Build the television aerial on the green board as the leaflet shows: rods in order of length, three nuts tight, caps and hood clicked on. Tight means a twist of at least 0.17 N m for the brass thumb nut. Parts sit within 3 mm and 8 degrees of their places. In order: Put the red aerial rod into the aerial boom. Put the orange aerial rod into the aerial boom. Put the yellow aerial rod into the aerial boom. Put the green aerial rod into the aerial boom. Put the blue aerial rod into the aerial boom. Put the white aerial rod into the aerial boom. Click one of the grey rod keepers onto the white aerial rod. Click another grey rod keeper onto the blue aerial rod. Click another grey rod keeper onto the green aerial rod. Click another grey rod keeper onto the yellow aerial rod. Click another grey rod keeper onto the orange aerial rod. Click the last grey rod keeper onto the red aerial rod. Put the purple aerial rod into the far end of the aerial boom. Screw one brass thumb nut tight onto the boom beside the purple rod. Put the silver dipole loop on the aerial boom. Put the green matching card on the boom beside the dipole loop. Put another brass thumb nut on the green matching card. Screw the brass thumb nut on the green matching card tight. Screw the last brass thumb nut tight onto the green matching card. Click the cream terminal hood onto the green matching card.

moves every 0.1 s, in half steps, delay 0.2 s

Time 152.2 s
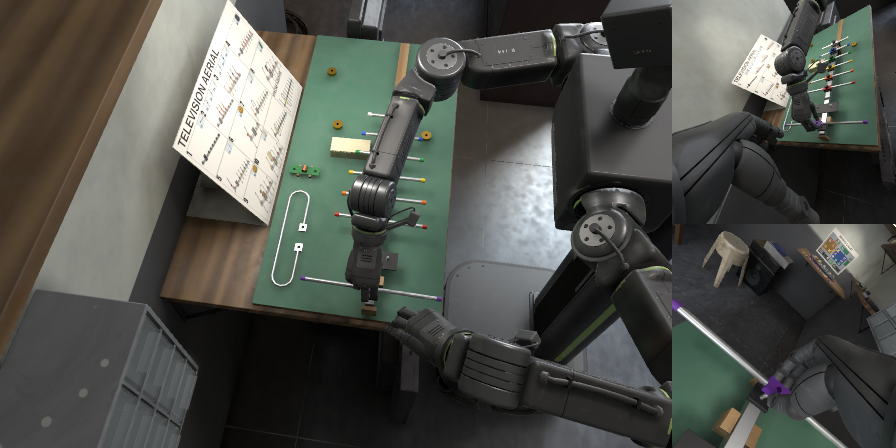C561 R509759362500600500484500401010t513528604i520552605m506552605r491536547l482535543e543703451 L528705314500600500558500418080t513510603i518411604m503410605r489410602l476412586e610678283

hold
R502502500e502518499
R504502499e502520499
R504502501e501520496
R503502503e501516496
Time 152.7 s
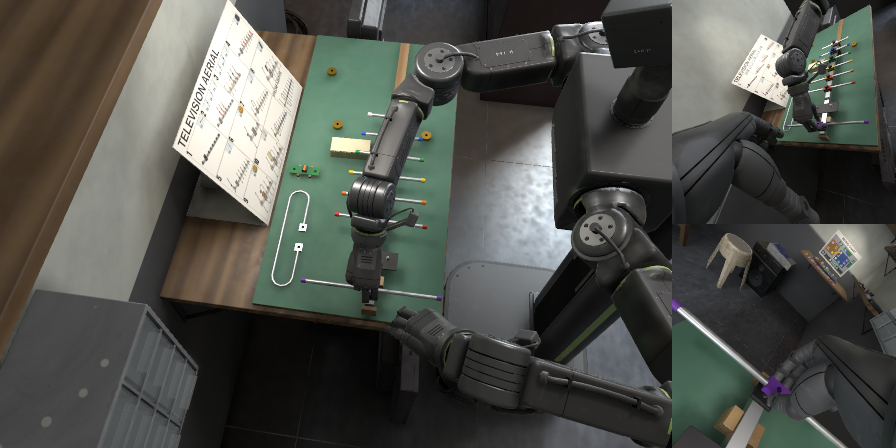C561 R509760362500600500486500401010t513528604i520552605m506552605r491536547l482535543e543707451 L528705314500600500558500418080t513510603i518411604m503410605r489410602l476412586e610678283

hold
R501500502
R501502502
hold
R504502501
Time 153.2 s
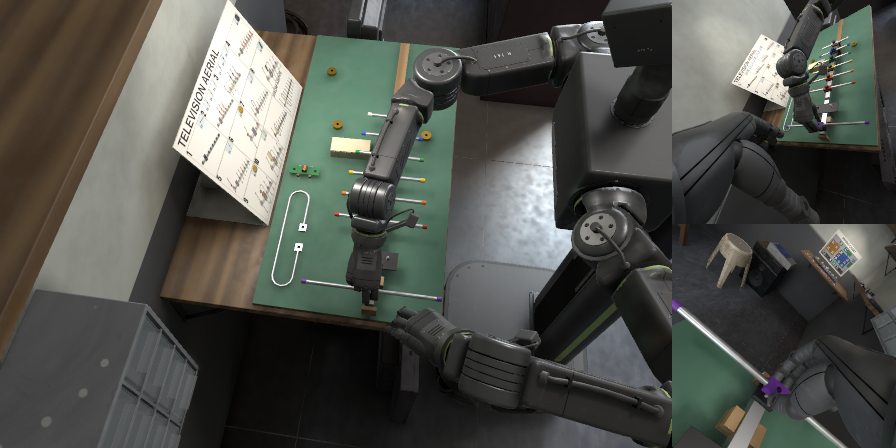C561 R509761362500600500486500401010t513528604i520552605m506552605r491536547l482535543e544710451 L528705314500600500558500418080t513510603i518411604m503410605r489410602l476412586e610678283

R504502501
R504506501
R503508503
R503510503
R501510502
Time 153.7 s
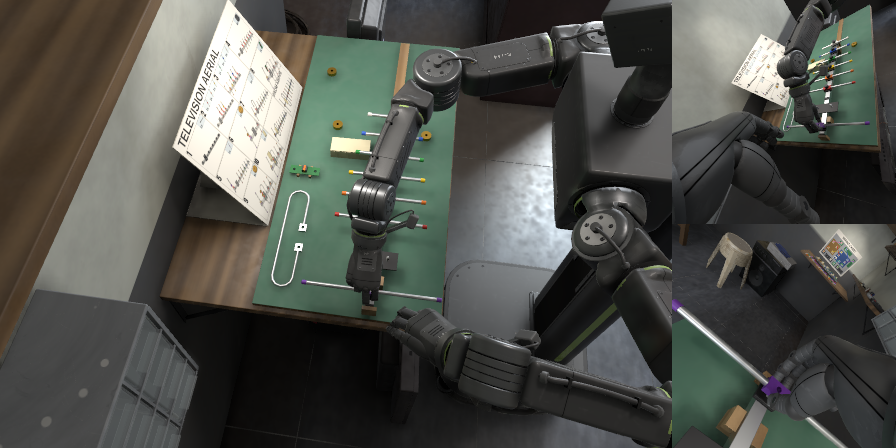C561 R509762362500600500486500401010t513528604i520552605m506552605r491536547l482535543e544711451 L528705314500600500558500418080t513510603i518411604m503410605r489410602l476412586e610678283

hold
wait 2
R504500501
Rt501516494i499492498m499492497
R503500503t500506498i500497499m500497499
Rt500499500i500501500m500501500
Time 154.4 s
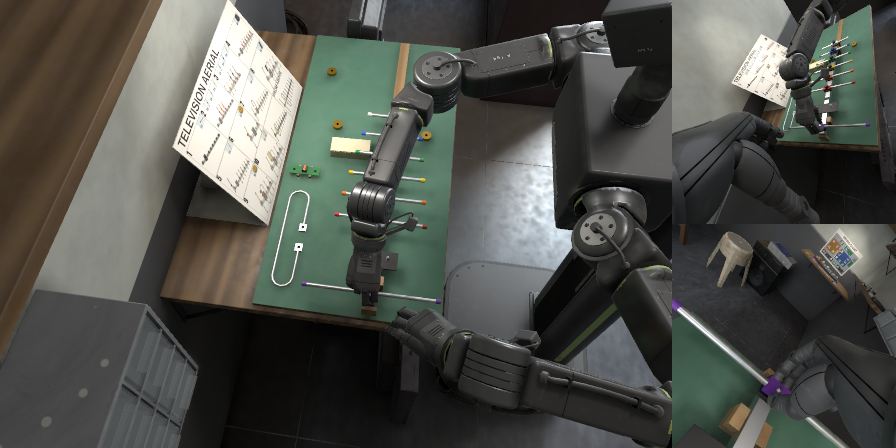C561 R509764362500600500486500401010t513528604i520552605m506552605r491536547l482535543e544712451 L528705314500600500558500418080t513510603i518411604m503410605r489410602l476412586e610678283

Rt500499500i500501500m500501500
Rt500499500i500502500m500502500
Rt500499500i500503500m500503500
Rt500498500m500504500
Ri500501500m500504500
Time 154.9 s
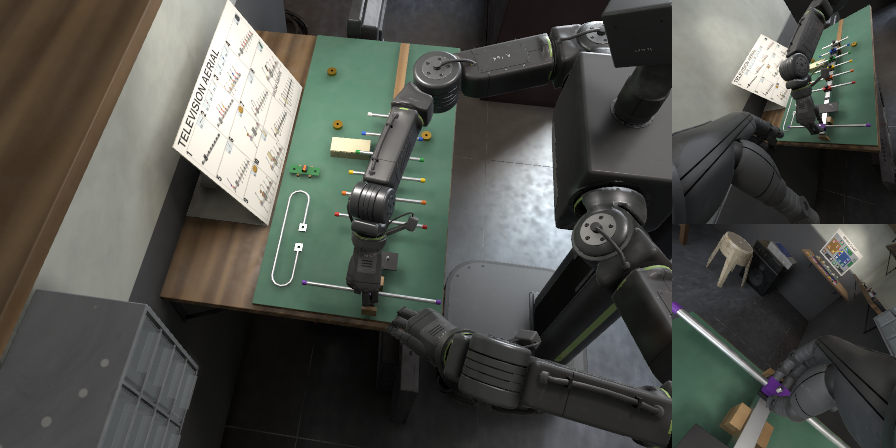C561 R509764362500600500486500401014t513526605i520553605m506553605r491536547l482535543e544712451 L528705314500600500558500418080t513510603i518411604m503410605r489410602l476412586e610678283

Rt500498500m500501500r500500501l500499503
Rr500498505
Rt500499500r500499504l501498505
Rl500499503
Rr500500502l500500502
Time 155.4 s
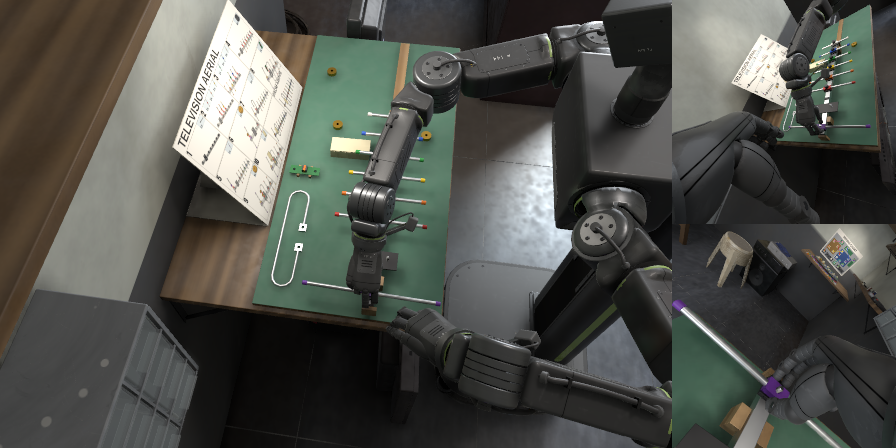C561 R509764362500600500486500401019t513524605i520555605m506556605r491535549l482534545e544712451 L528705314500600500558500418080t513510603i518411604m503410605r489410602l476412586e610678283

Rl500500501
Rr500500502l501500501
Rl500500501
R501494504t500497500i500503500m500502501r500500502l500500501
R500474516t500493500i500507500m500506501l500500501
R497454536
R493450570
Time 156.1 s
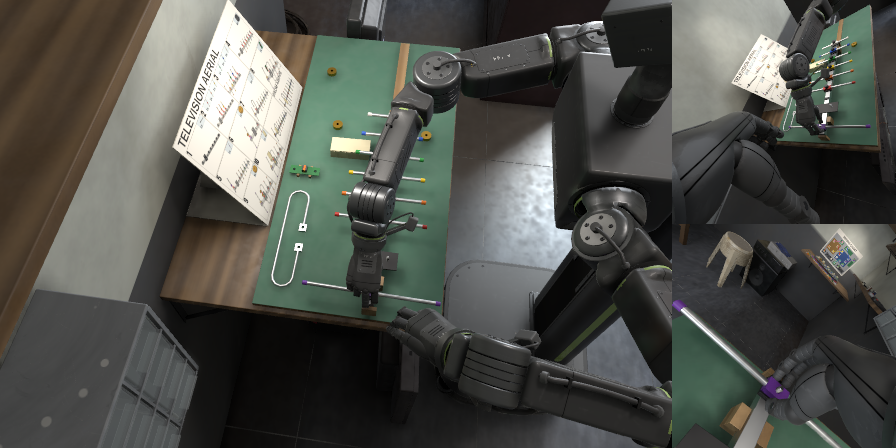C561 R509764362500600500486500401021t513523605i520556605m506556605r491534554l481533549e544712451 L528705314500600500558500418080t513510603i518411604m503410605r489410602l476412586e610678283

R490460601l501500501e498478586
R486474620e505488600
R486486628e512494604
R485494630500500498500
R485496630
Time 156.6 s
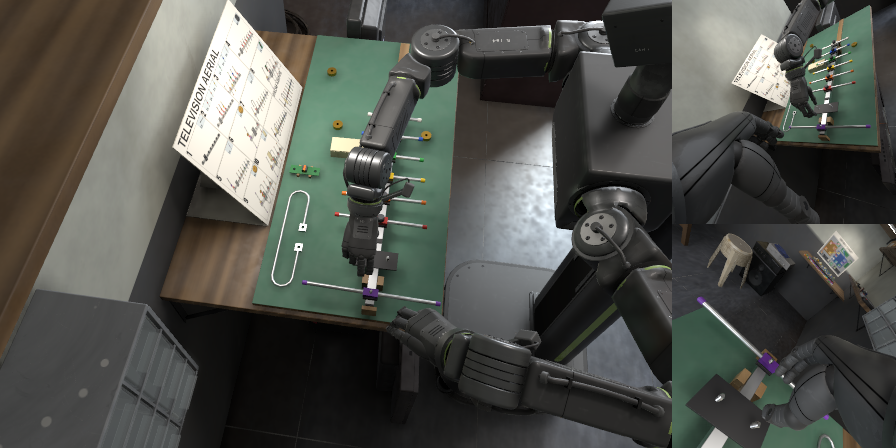C561 R507755378499600500486500401033t513516605i520562605m506562606r491534555l482533550e543707467 L528705314500600500558500418080t513510603i518411604m503410605r489410602l476412586e610677283

R485498630
R485500630e535506586
R485500630e538504581
R485500632500502498500e538506573
R485500630e540506567
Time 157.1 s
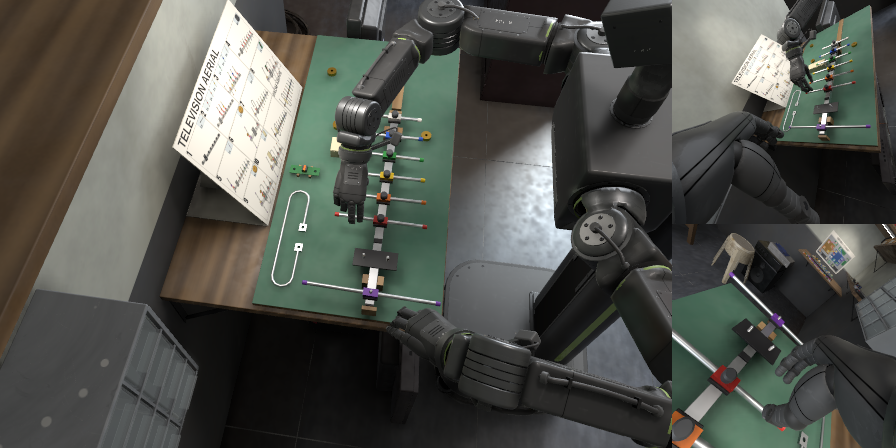C561 R503755407499600499486499401033t513516605i520562605m506562606r491534555l482533550e549709490 L528705314500600500558500418080t513510603i518411604m503410605r489410602l476412586e610678283

R485500630e541508561
R485500630e540506555
R485500630e534504545
R483500630e532502538
R483504630e527502531
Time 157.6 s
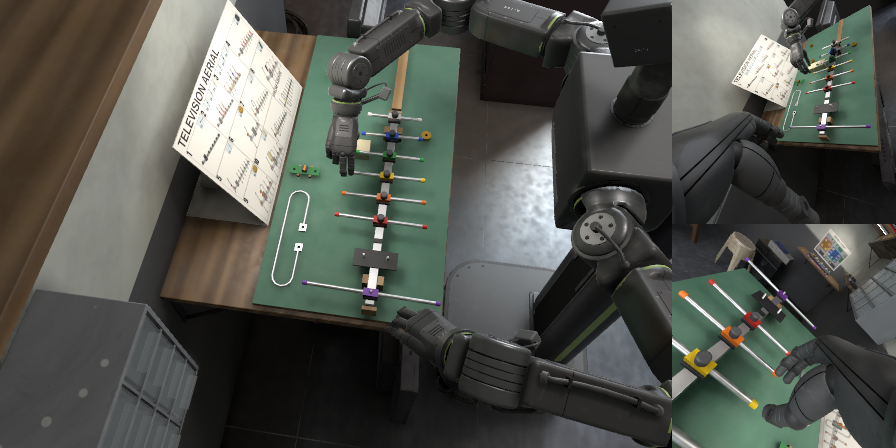C561 R499755437500600499485499401033t513516605i520562605m506562606r491534555l482533550e558710505 L528705314500600500558500418080t513510603i518411604m503410605r489410602l476412586e610678283

R485510624
R487516616
R489524598
R491534580502502500500
R495540554
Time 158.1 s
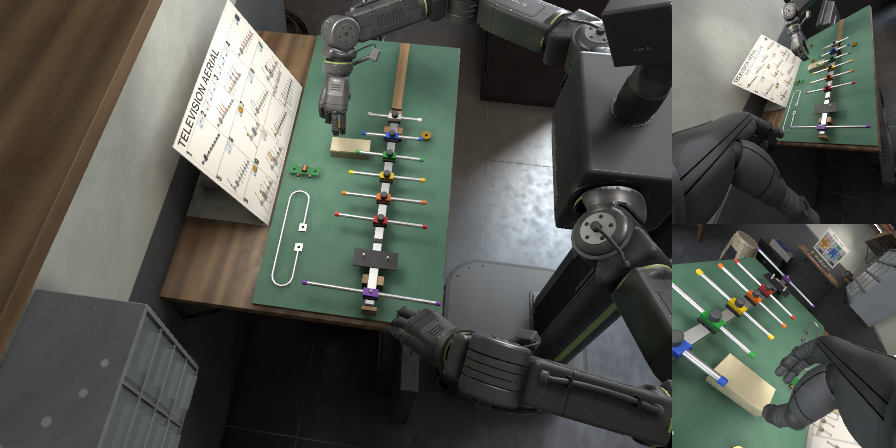C561 R495756465500600499485499401033t513516605i520562605m506562606r491534555l482533550e565711513 L528705315500600500558500418080t513510603i518411604m503410605r489410602l476412586e610678283

R498540533
R501528515
hold
hold
R504500501
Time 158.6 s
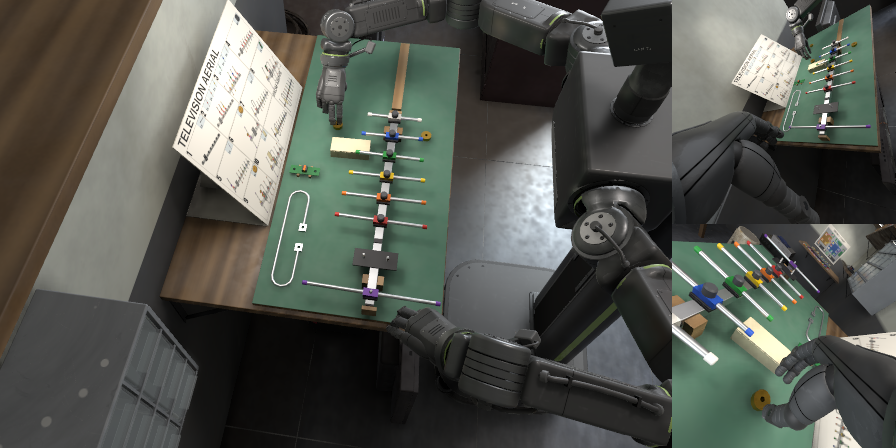C561 R493764477500600500484500401033t513516605i520562605m506562606r491534555l482533550e566715513 L528705315500600500558500418080t513510603i518411604m503410605r489410602l476412586e610678283

hold
R502502500
R502514500500496500500
R500526500500492500500
R502534500500490502500
R501536502500490502500
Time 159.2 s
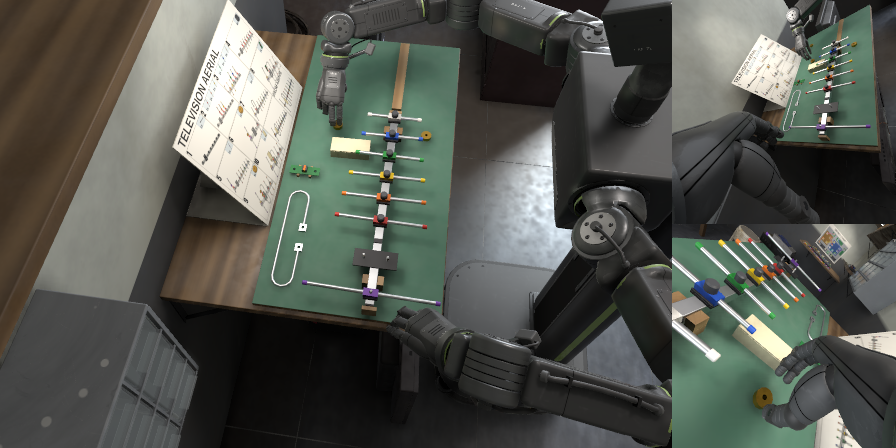C561 R493766477500600500485500401033t513516605i520562605m506562606r491534555l482533550e566716513 L528705315500600500558500418080t513510603i518411604m503410605r489410602l476412586e610678283

R502532500500492500500e489506487
R502524500500494500500e491506487
Re494504492
hold
R502500500
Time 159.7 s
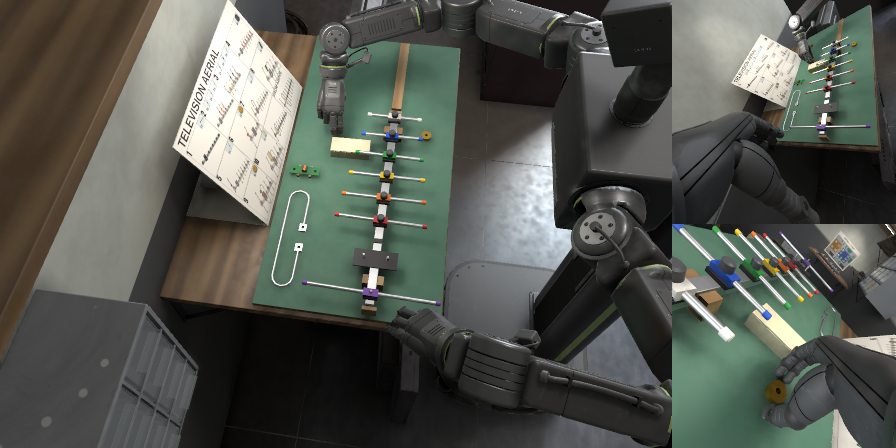C561 R493773477500600500492500400033t513516605i520562605m506562606r491534555l482533550e564718510 L528705315500600500558500418080t513510603i518411604m503410605r489410602l476412586e610678283

Rt500504500i500497500m500496500
Rt500506500i500495500m500494500
Ri500495500m500494500
Rt500505500i500494500m500494500
Rt500501500i500499500m500498499
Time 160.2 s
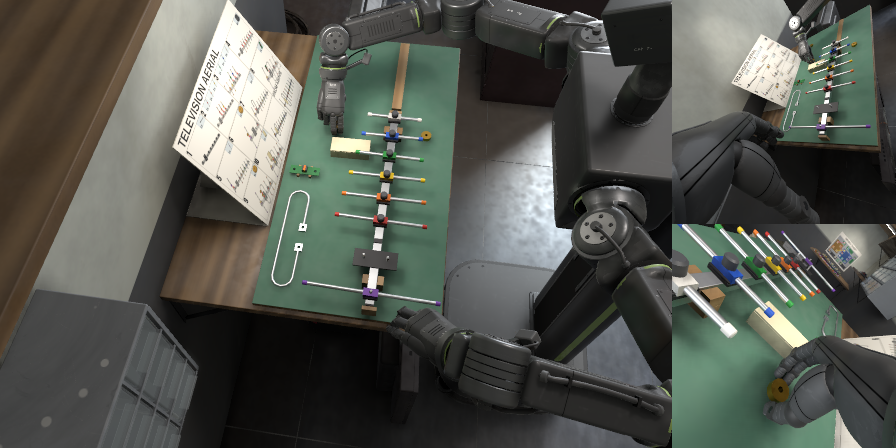C561 R493774477500600500492500400025t513520605i520559605m506558606r491534555l482533550e564719510 L528705314500600500558500418080t513510603i518411604m503410605r489410602l476412586e610678283

Rt501513496i499494498m499493497l500500499
Rt502524491i498489496m499489494r500500497l500500498
Rt501518494i499492498m499491497
R502494500t502520493i499490497m500490496l501500498
R503468497t502523491i498488496m500488495r500500498l501500498
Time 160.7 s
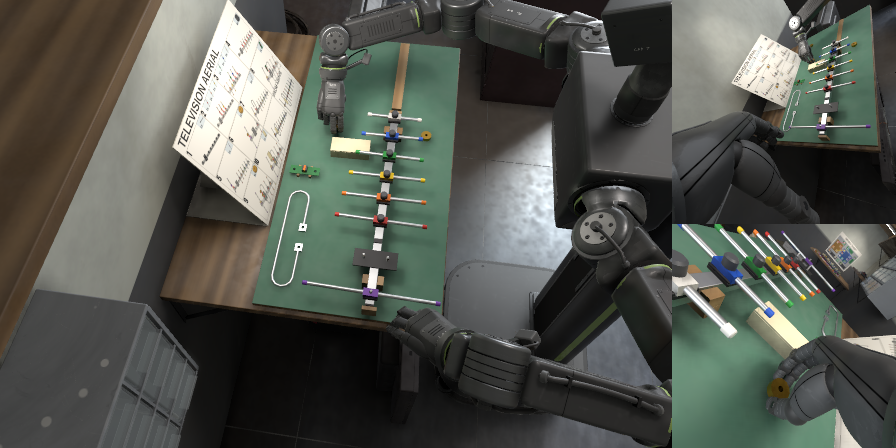C561 R493774477500600500492500400017t513525604i520555605m505554605r491534554l482533549e564719510 L528705315500600500558500418080t513510603i518411604m503410605r489410602l476412586e610678283

R505440487500498500500r500500498e496466507
R508424457t502521491i498489496r500500498l500500498e496452507
R514428425500498500500t502520493m499490496r500500498l500500498e495452503
R518446397500498500500r500500498
R520466383500496500500t502522491m499489495r500501498l500501498
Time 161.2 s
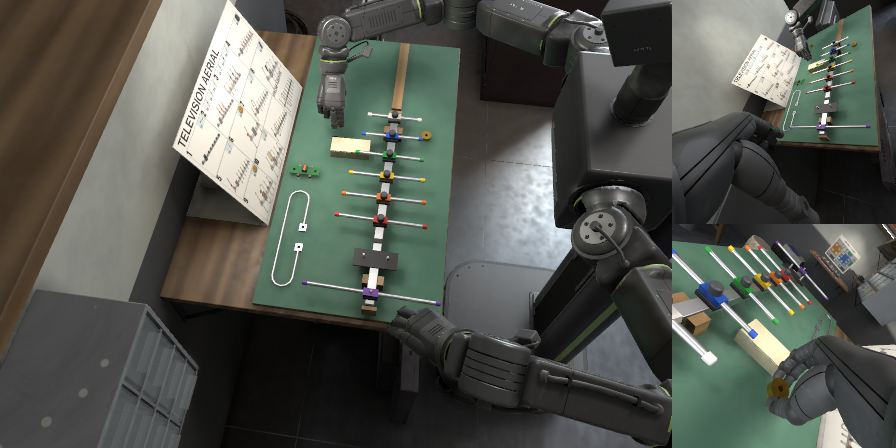C561 R494764472500600500493500400016t513525604i520555605m506554605r492534551l482533546e564714511 L528705315500600500558500418080t513510603i518411604m503410605r489410602l476412586e610678283

R520482375t502524490i498488496m500488495r500501498
R520490373498496500500
R520496373t502523491r500501499l500501499
R522498374t502522491i498489496
R522498372500498500500
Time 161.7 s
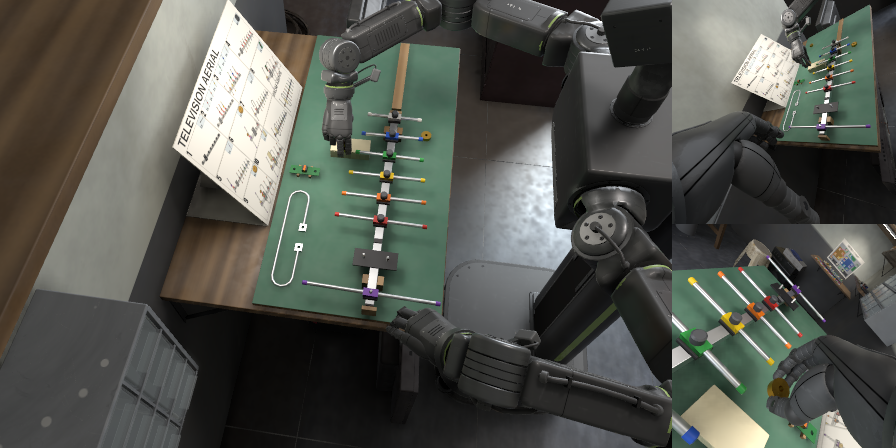C561 R497758445500600500496500400016t513526604i520554605m505554605r492535548l482534544e560710507 L528705314500600500558500418080t513510603i518411604m503410605r489410602l476412586e610678283

R522498374500496500500t501520492i498490497m500490496r500501499
R520498373t501520493e461498429
R520500373498498501500t501519493e461494423
R520500373498498501500m499490496e464492417
R522498374i498490497e468494412
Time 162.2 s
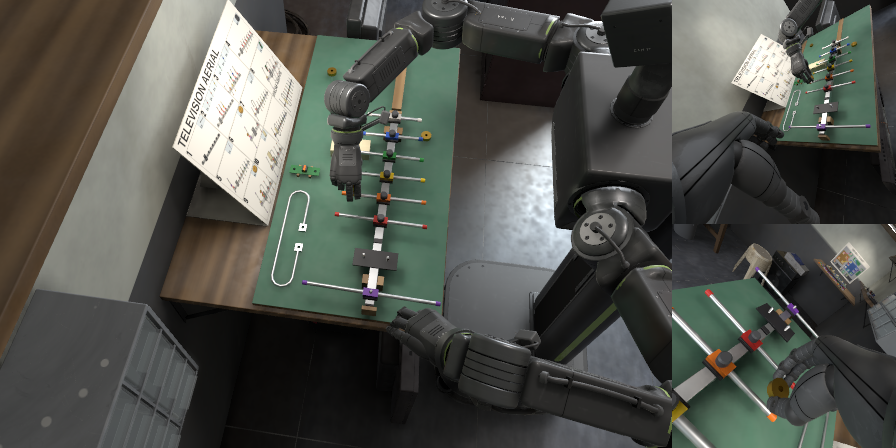C561 R502758415500600501498501400016t513525604i520555605m506554605r492536547l482535543e551710494 L528705314500600500558500418080t513510603i518411604m503410605r489410602l476412586e610678283

R520496373498496501500e473494407
R520498375
R519500379
R519500385500498502500
R518500397
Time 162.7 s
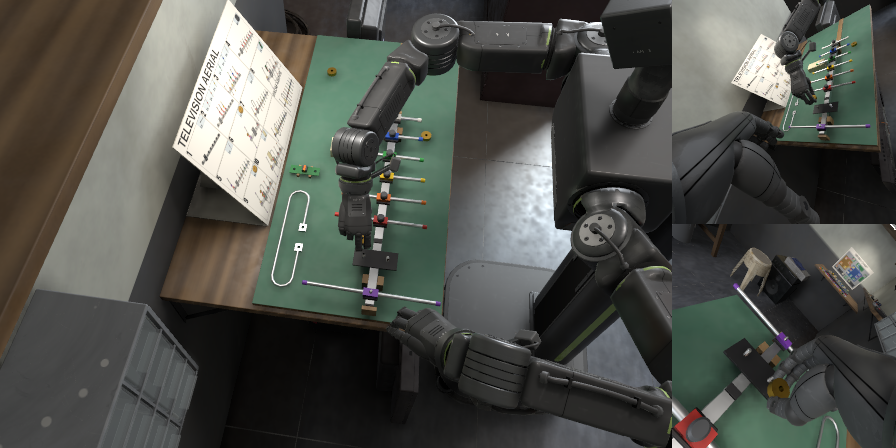C561 R506758386500600500500500400016t512525604i520555605m505554605r492536547l482535543e544709473 L528705314500600500558500418080t513510603i518411604m503410605r489410602l476412586e610678283

R515500411500498502500t502520492i498489496
R513502429
R509504447
R505502470t502522491i499488496m500488495e504498466
Rt502524491i499487496
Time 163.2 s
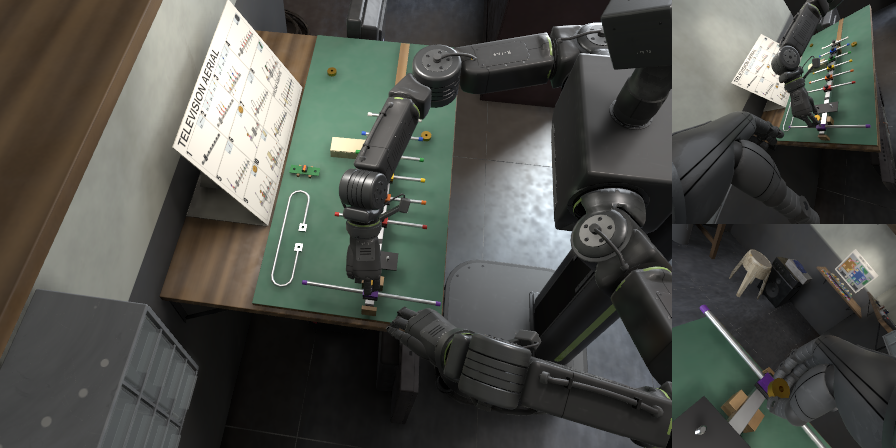C561 R509759364500600501501501400016t513525604i519555605m505554605r492536547l482535543e543710453 L528705314500600500558500418080t513510603i518411604m503410605r489410602l476412586e610678283

Rt501517494i499491497m500491496
Rt501516495
Rt501515495i498492498m500492497
Rt501515495
R503504503t501515495i499493498m500493497
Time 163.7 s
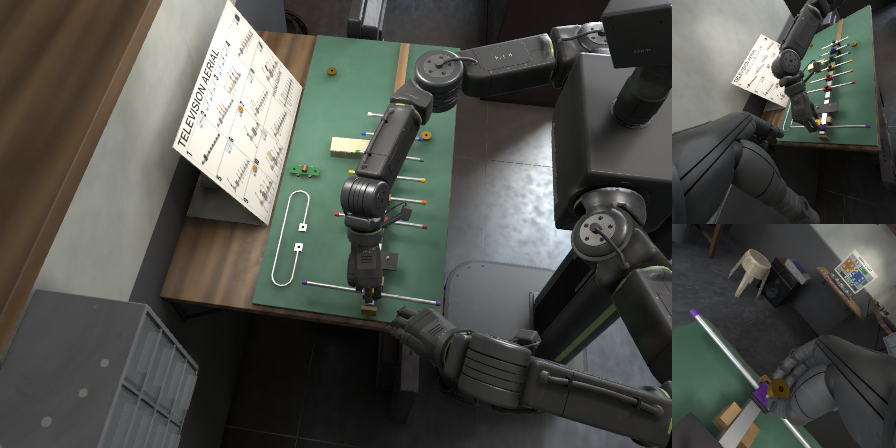C561 R509759362500600500501500400017t512525604i520554605m505554605r492536547l482535543e544709449 L528705314500600500558500418080t513510603i518411604m503410605r489410602l476412586e610678283

R503508503i499492498m500492497
R503510503t501516495i499491497
R501508502
R501508502
R504506501t502517494
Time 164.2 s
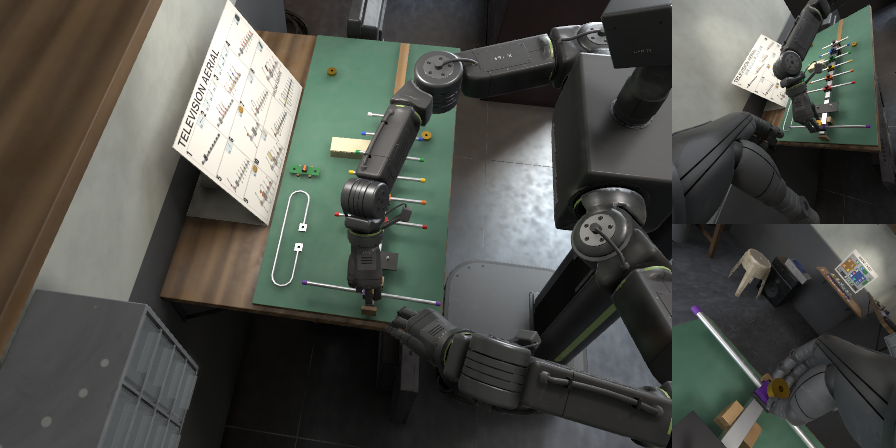C561 R509760362500600500501500400017t512525604i520555605m505554605r492536547l482535543e544710449 L528705314500600500558500418080t513510603i518411604m503410605r489410602l476412586e610678283

R504504501
hold
R501500502
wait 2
R501500502500526500500
R502498500498550500500t502513496i498493498m500493497e497496522
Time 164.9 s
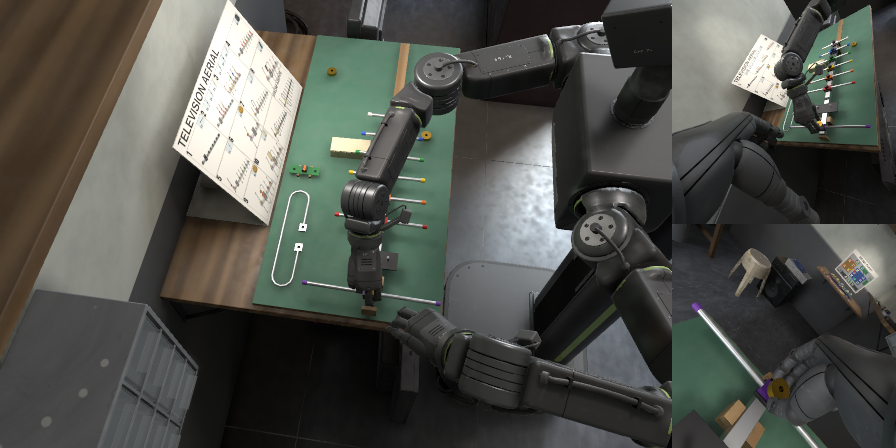C561 R509762362500600500501500400017t512525604i520554605m505554605r492536547l482535543e544711449 L528705314500600500558500418080t513510603i518411604m503410605r489410602l476412586e610678283

R502496499498544500500t500505499i499498499m500498499
R500496498498524500500t500499500i500501500m500501500
Rt500499500m500502500
R499496498t500499500i501502500m500502500
R479498493t500499499i500503500m500503500
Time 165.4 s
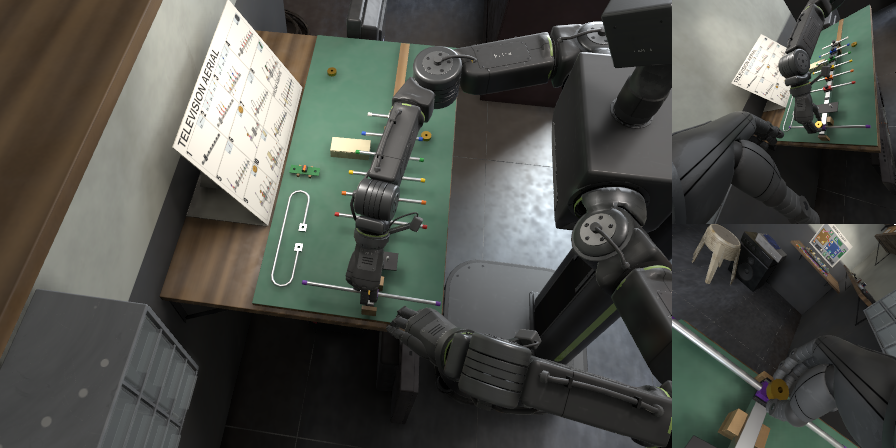C561 R509761362500600500477500403020t512522604i520555605m505555605r492536547l482535543e543710452 L528705315500600500558500418080t513510603i518411604m503410605r489410602l476412586e610678283

R468498488i500502500
R509500481t500501499e504520476
R560500481t500502500e501514506
R573498505500500502500
R548498532t509506500
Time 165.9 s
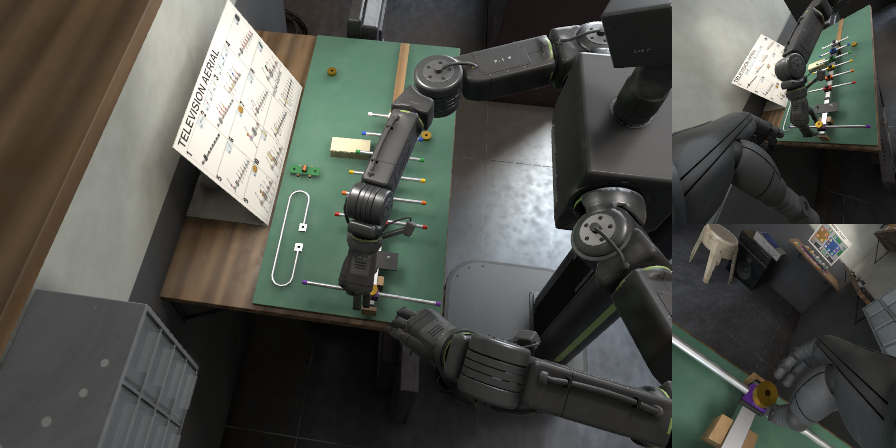C561 R507761359501600500477500403027t508518603i520558605m505558605r492536547l482535543e544712448 L527705314500600500558500418080t513510603i518411604m503410605r489410602l476412586e610678283

R483498543t508509499
R432498535t502502500m500501500r500499501l500500502
R427500503t500499501i500501501r500497503
R459502474t499498501l500500502
R523500462i499498500
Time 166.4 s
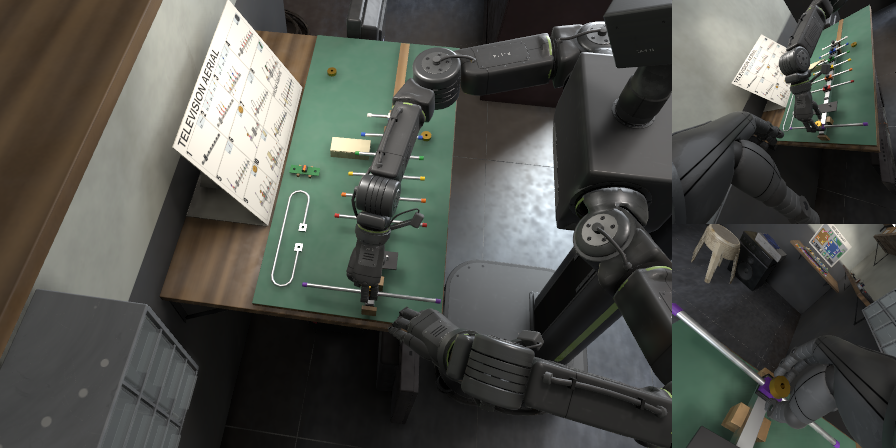C561 R507761364500600500477500403026t513522604i521561605m506561606r492536547l481535544e544713454 L528705314500600500558500419080t513510603i518411604m503410605r489410602l476412586e610678283

R575498469r500501504l501498503e498488500
R580496503t500499500i500501500r500500504l500499503e493484531
R550498531i500501500r500501503l500499502
R483500543t508506500r500500502l500500501
R430500535t502502500r500500502l501499502
